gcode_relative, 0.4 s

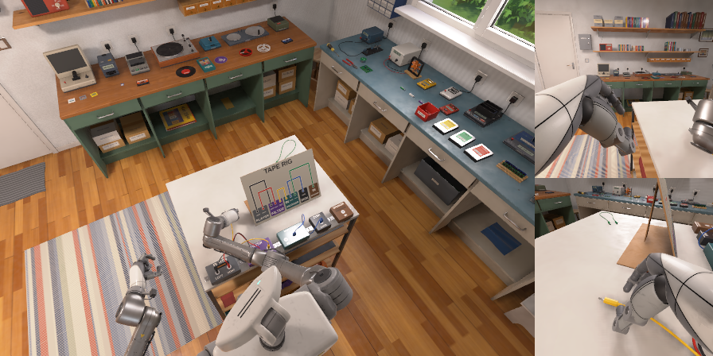R 748 -125 30, 50 0 -87, 0 -100 0, 15, tips 16 29 122, 18 73 123, 7 47 80, -11 44 71. L 563 253 252, 38 -59 -71, -92 -15 -37, 14, tips 16 -29 122, 17 -73 124, 7 -47 80, -11 -44 71. Base. Camera -66 70 1408, 53 -29 -79, -50 -87 -2

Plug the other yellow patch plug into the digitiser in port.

T1 G91 G1 X13.6 Y0.3 Z-21.9 A0.0 B0.0 C0.0 S14.5
